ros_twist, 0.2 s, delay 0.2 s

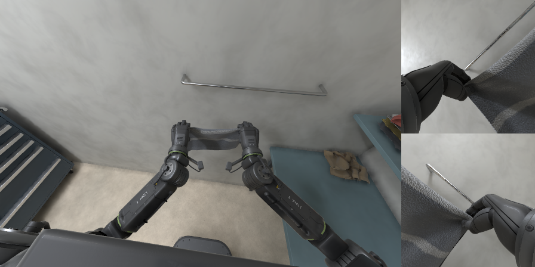R 523 -100 1167, 82 10 -57, 57 7 82, 3, tips 14 35 103, 18 50 106, 3 50 106, -10 49 101, -23 45 92. L 505 109 1166, 82 5 -57, -57 -3 -82, 2, tips 14 -35 102, 17 -50 105, 3 -50 106, -10 -44 102, -23 -46 92. Base. Head 7 50. Camera 129 9 1605, 63 8 -77, 12 -99 0

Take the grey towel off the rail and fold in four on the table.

right_twist: {linear: {x: 0.019, y: -0.019, z: -0.137}, angular: {x: 0.00, y: 0.04, z: 0.07}}
right_gripper: {position: 0.000}
right_thumb: {thumb_x: 0.000, thumb_y: 0.000, thumb_z: 0.000}
right_index: {index_x: 0.000, index_y: 0.000, index_z: 0.000}
right_middle: {middle_x: 0.000, middle_y: 0.000, middle_z: 0.000}
right_ring: {ring_x: 0.000, ring_y: 0.000, ring_z: 0.000}
right_little: {little_x: 0.000, little_y: 0.000, little_z: 0.000}
left_twist: {linear: {x: 0.001, y: -0.020, z: -0.139}, angular: {x: 0.00, y: 0.08, z: 0.07}}
left_gripper: {position: 0.000}
left_thumb: {thumb_x: 0.000, thumb_y: 0.000, thumb_z: 0.000}
left_index: {index_x: 0.000, index_y: 0.000, index_z: 0.000}
left_middle: {middle_x: 0.000, middle_y: 0.000, middle_z: 0.000}
left_ring: {ring_x: 0.000, ring_y: 0.000, ring_z: 0.000}
left_little: {little_x: 0.000, little_y: 0.000, little_z: 0.000}
cmd_vel: {linear: {x: 0.000, y: 0.000}, angular: {z: 0.00}}
head: {pan: 0.00, tilt: 0.00}
